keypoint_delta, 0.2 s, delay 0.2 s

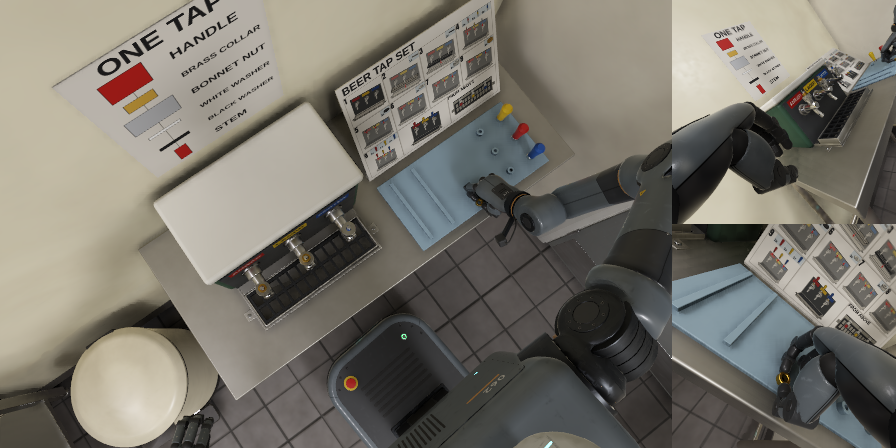R 360 1300 311, 0 100 1, -58 -1 82, 5, tips 17 30 107, 25 59 108, 6 44 67, -13 41 59. L -259 1130 -201, 6 84 53, -6 54 -84, 22, tips 17 -27 123, 25 -66 124, 6 -66 125, -14 -66 121. Base. Camera 2107, 0 98 19, 100 0 0

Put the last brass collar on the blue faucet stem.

R494467498498501504503501497t501506498i500494498m500501497r500501497 L500500500500503496501498504t500501500i500500500m500500500r500500500 B500500500
